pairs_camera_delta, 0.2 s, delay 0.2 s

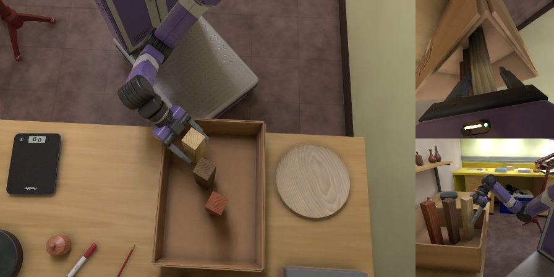R -38 30 1033, 60 59 54, 59 -78 20, 80. Camera 1925, -1 -25 -97

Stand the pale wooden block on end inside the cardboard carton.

position x=-30 y=-30 z=-30 rotation rx=+0.0 ry=+0.0 rz=+0.0
